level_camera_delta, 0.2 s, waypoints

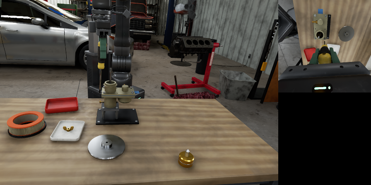R -126 152 711, 0 100 1, 27 1 -96, 32. Base. Camera 439, 3 39 92, 100 -7 0

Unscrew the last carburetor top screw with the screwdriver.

R500500504500607500490 B500500500
